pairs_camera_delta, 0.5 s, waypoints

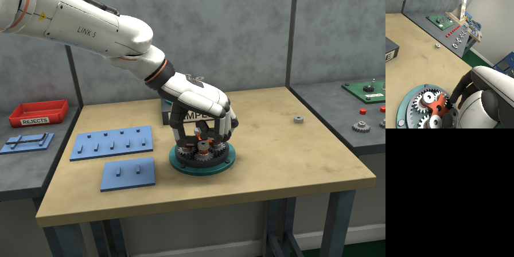R 29 40 763, 8 88 47, 99 -12 6, 13, tips 26 43 154, 24 93 156, 9 62 105, -14 57 94, -30 56 85. Base. Camera 1289, -6 -88 -47

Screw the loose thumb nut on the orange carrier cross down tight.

position x=-16 y=+15 z=-27 rotation rx=+0.1 ry=-0.5 rz=-0.5 grip=+1 thumb thumb_x=-1 thumb_y=-2 thumb_z=+1 index index_x=+0 index_y=+0 index_z=+0 middle middle_x=+0 middle_y=+0 middle_z=-1 ring ring_x=+0 ring_y=+0 ring_z=+0 little little_x=+0 little_y=+0 little_z=-1 | base forward=+0 left=+0 turn_left=+0.0
